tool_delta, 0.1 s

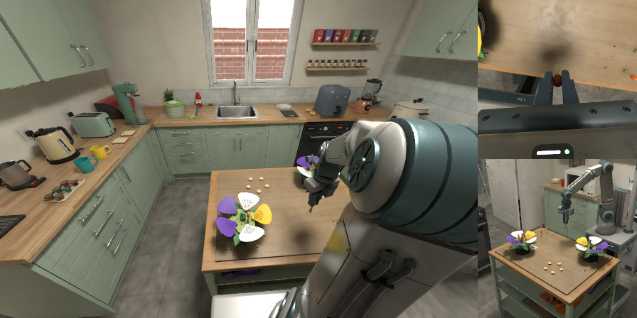R 285 490 396, 1 100 0, 94 -1 33, 12. Base. Camera 708, 0 59 81, 100 0 0

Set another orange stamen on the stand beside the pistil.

R528448475500500500498 B500500500
